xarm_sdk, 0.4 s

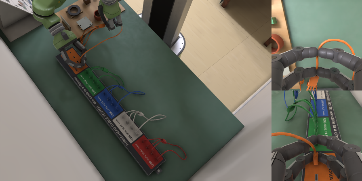R 620 13 63, 19 84 -50, 97 -22 -1, 0, tips 18 -5 143, 18 5 144, -18 7 145, -18 -10 146. L 400 -10 88, 0 0 -100, 33 94 0, 0, tips 18 8 132, 18 -5 132, -18 -6 132, -18 7 131. Base. Camera 885 431 980, -32 -17 -93, -61 79 6
right.set_servo_cartesian([620.4, 12.7, 62.6, -179.3, -59.8, 76.5])
right.set_gripper_position(0)
right.move_thumb(18.4, -4.8, 142.5)
right.move_index(18.4, 4.8, 143.9)
right.move_middle(-18.4, 6.6, 145.4)
right.move_ring(-18.4, -10.5, 146.3)
left.set_servo_cartesian([399.9, -10.2, 88.2, -179.8, 0.2, 160.9])
left.set_gripper_position(0)
left.move_thumb(18.0, 8.3, 131.6)
left.move_index(18.4, -5.4, 131.9)
left.move_middle(-18.4, -6.5, 131.6)
left.move_ring(-18.4, 7.2, 131.4)
base.move(0.0, 0.0, 0.0)

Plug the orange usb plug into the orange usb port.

right.set_servo_cartesian([617.4, 11.6, 48.3, -178.2, -59.2, 75.8])
right.set_gripper_position(20)
right.move_thumb(18.4, -10.6, 144.8)
right.move_index(18.4, 8.7, 145.9)
right.move_middle(-18.4, 3.0, 144.7)
right.move_ring(-18.4, -3.6, 144.5)
left.set_servo_cartesian([402.2, -10.6, 87.3, -179.7, 0.1, 160.9])
left.move_thumb(18.1, 0.2, 126.5)
left.move_index(18.4, 6.6, 123.7)
left.move_middle(-18.4, 5.6, 124.3)
left.move_ring(-18.4, -4.2, 124.1)
base.move(-0.1, -0.2, 0.0)
